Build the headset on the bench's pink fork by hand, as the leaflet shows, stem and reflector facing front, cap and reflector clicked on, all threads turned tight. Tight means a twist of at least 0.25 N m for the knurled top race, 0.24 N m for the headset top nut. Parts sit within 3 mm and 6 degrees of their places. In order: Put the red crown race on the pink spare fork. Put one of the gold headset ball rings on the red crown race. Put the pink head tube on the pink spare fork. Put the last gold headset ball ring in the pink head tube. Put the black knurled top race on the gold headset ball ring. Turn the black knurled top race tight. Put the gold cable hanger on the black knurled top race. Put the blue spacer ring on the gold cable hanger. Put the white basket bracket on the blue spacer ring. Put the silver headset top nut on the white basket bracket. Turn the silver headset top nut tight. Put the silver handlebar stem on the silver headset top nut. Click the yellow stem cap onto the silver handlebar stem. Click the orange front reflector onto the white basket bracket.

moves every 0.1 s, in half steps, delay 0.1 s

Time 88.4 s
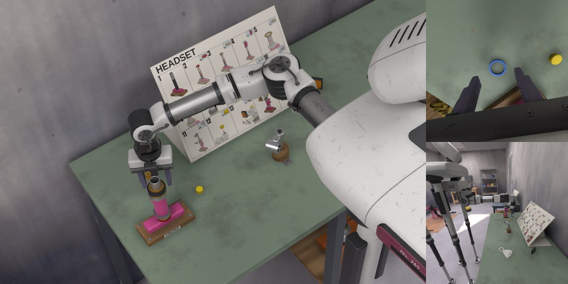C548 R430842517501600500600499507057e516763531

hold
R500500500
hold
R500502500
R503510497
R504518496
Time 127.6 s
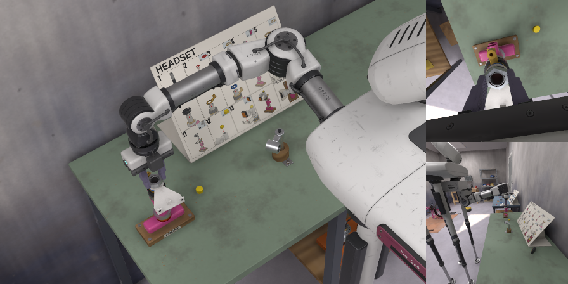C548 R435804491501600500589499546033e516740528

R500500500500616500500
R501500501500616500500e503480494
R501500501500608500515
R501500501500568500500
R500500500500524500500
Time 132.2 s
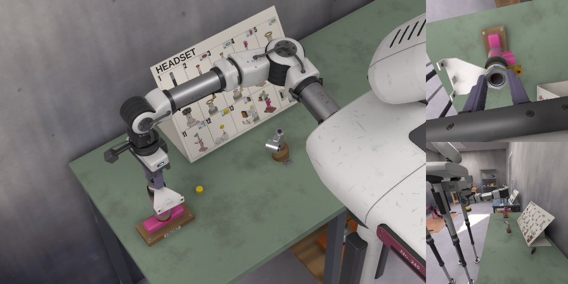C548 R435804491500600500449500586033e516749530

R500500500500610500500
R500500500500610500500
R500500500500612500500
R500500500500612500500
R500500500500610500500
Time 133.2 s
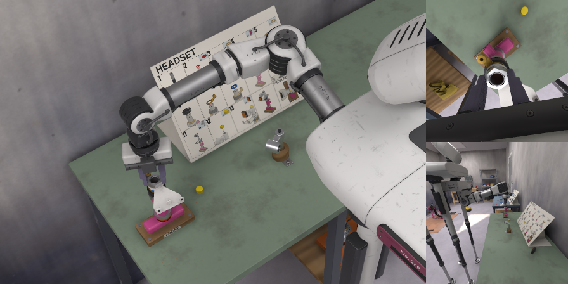C548 R435804491501600500600499501033e516738528

R501500501500602500515e503482494
R501500501500564500500
hold
R501500501500504500500
hold
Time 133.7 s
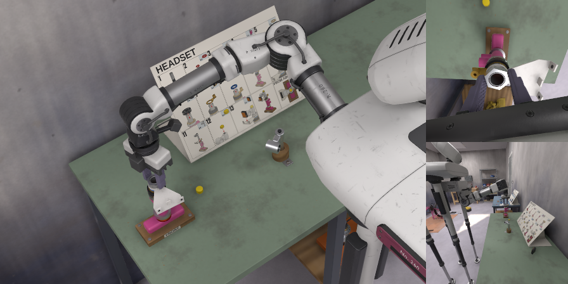C548 R435804491501600500577499436044e517734526

hold
hold
hold
R500500500500452500500
R500500500500406500500
R500500500500390500500
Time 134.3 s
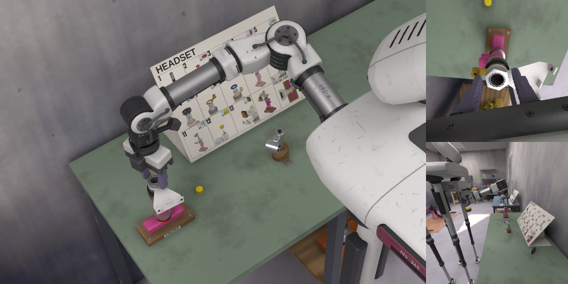C548 R435804491501600500585499447048e517734527

R500500500500390500500
R499500499500390500500
R500500500500390500500
R500500500500388500500
R500500500500388500500
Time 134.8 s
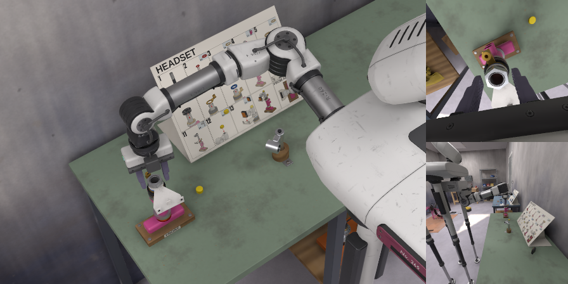C548 R435804491501600500589499546048e516741529

R500500500500390500500
R500500500499390501500e497528506
R500500500500388500500
R500502500500388500500
R500502500500390500500
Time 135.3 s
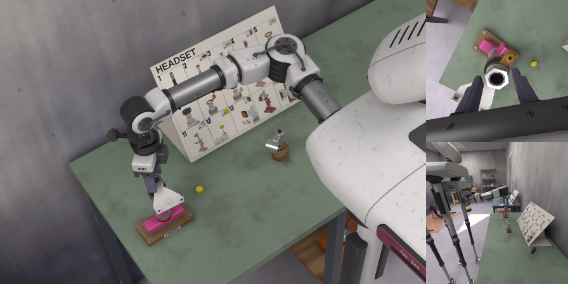C548 R435804491501600500504500600048e516747530

R500500500500390500500
R500498500500390500500
R500500500500388500500
R500502500500388500500
R500500500500390500500
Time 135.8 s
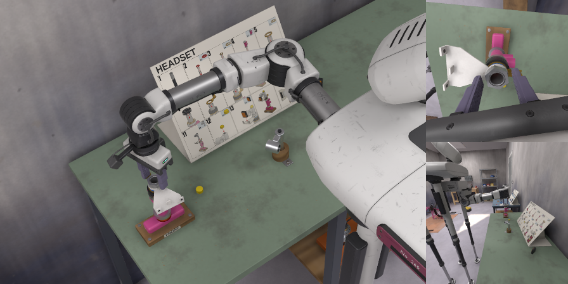C548 R435804491501600500416500553048e516750530

R500500500500390500500
R500500500500396500460
R500500500500434500460
R500500500500478500460
R500500500500498500460
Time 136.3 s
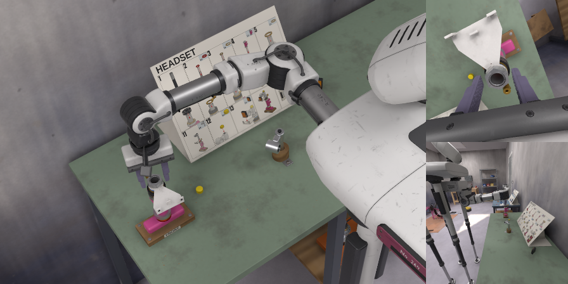C548 R435804491500600500406500467044e515753531

R500500500500500500466
hold
hold
hold
R500500500500546500500e500500500
R500500500500592500500
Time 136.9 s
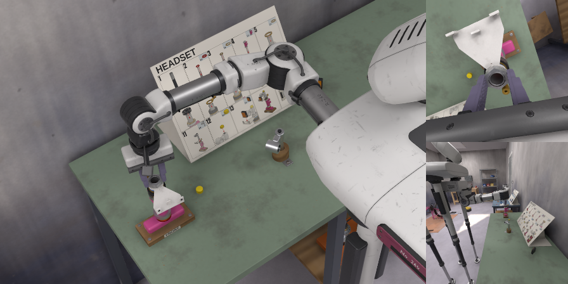C548 R435804491500600500405500469033e515753531

R500500500499606499500
R500500500499608499500
R500500500500608500500
R500500500500608500500
R500500500499608499500
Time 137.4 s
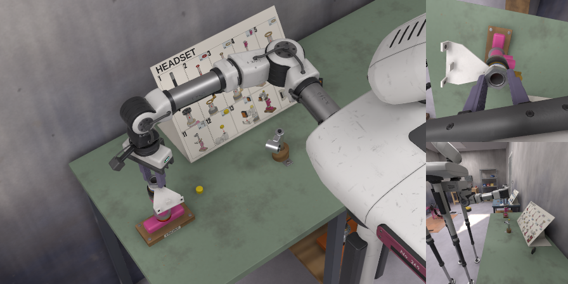C548 R435804491500600500417500556033e516750530

R500500500500608500500
R500500500500608500500e503492500
R500500500500608500500
R500500500500610500500
R500500500500610500500
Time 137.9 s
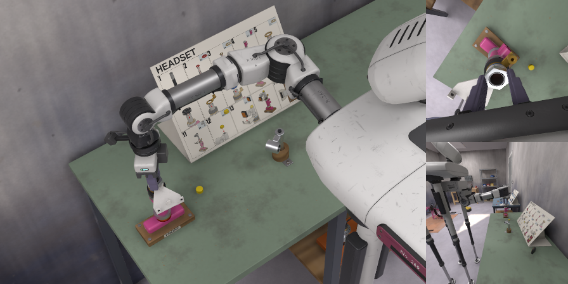C548 R435804491501600501514499599033e516747530

R500500500500608500500
R500500500500600500500
R500500500500562500500
R500500500500522500500
hold
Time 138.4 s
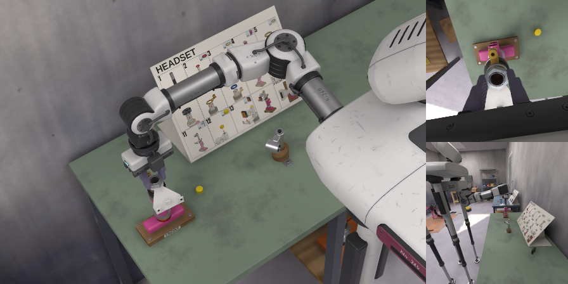C548 R435804491501600500580499560033e516742529

hold
R500500500500500500515
hold
hold
hold
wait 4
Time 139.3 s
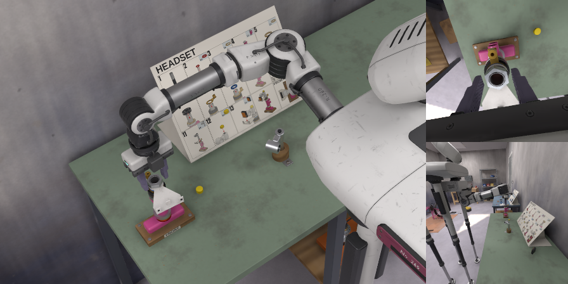C548 R435804491501600500580499559048e516742529

hold
R500508500
R500516500500500500460
R500512500500500500460
R500504500500500500460
hold
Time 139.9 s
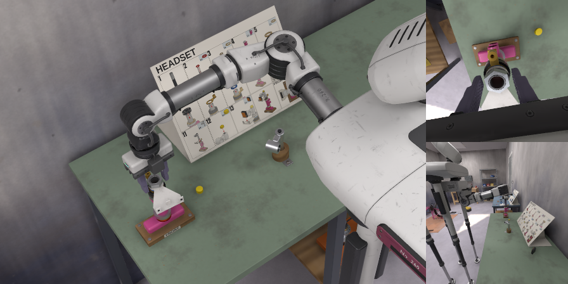C548 R435806491501600500580499559048e516743529

hold
R500500500500500500462
R501500501500498500500
R501500501500488500500
R500500500500480500511
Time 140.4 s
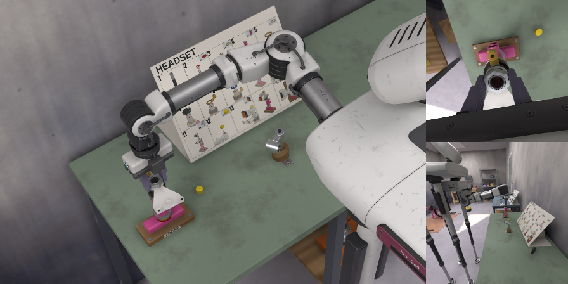C548 R435806491501600500579499561037e516743529

R500500500500484500500
hold
hold
hold
hold
R500492500500494500500
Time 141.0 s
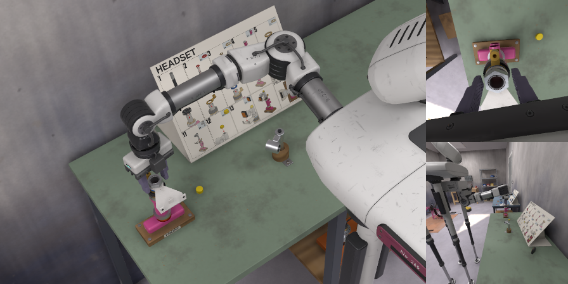C548 R435806491501600500574499568048e516744529

R500484500500482500500
R500488500500454500500
R500496500500426500500
R500500500500408500500
R500500500500406500500
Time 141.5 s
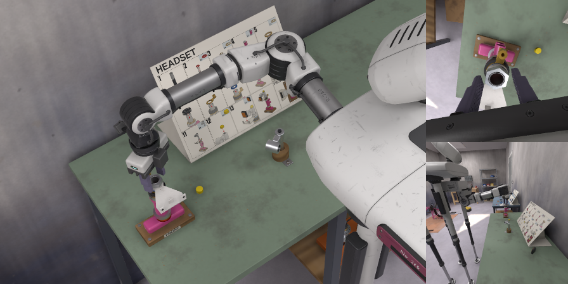C548 R435804491501600500539499592048e516744529

R500500500500424500500
R500500500500448500460
R500500500500474500460
R500500500500492500460
R500500500500500500460
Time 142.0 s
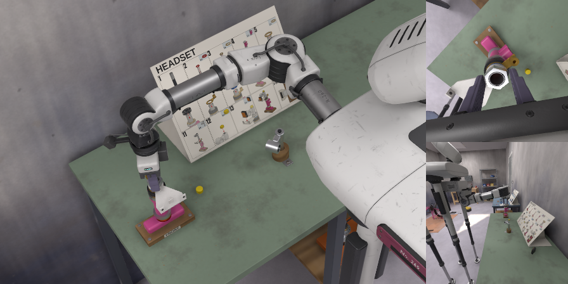C548 R435804491500600501489500599035e516746530

hold
R500500500500500500500
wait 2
R500500500500526500500
R499500501500552500500
R499500501500560500500e500500500
